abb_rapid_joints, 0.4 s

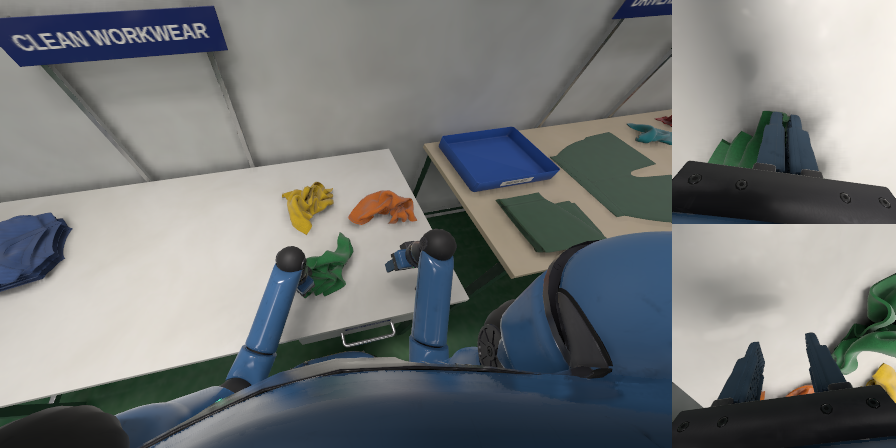R joints 20 -11 135 13 -112 -13, 370 -270 932, 25 13 -96, -1 99 14, 47. L joints -29 1 106 1 -107 -24, 392 39 837, 0 -1 -100, 80 59 -1, 7. Torso joints 702. Base. Head -12 55. Camera 99 -15 1617, 56 -12 -82, -21 -98 0
T_ROB_R: MoveAbsJ [19.6,-11.4,134.7,13.0,-111.8,-13.1], vmax, fine, tool0;
T_ROB_R: g_MoveTo 47.3;
T_ROB_L: MoveAbsJ [-29.1,1.0,105.8,0.5,-106.6,-24.3], vmax, fine, tool0;
T_ROB_L: g_MoveTo 7.5;
Set_torso [701.6];
Set_base [0.0,0.0,0.0];
Set_head [-12.1,55.0];

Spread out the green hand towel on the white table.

T_ROB_R: MoveAbsJ [19.6,-11.5,134.8,13.0,-111.8,-13.2], vmax, fine, tool0;
T_ROB_L: MoveAbsJ [-28.5,0.5,108.5,0.0,-109.1,-25.0], vmax, fine, tool0;
T_ROB_L: g_MoveTo 4.4;
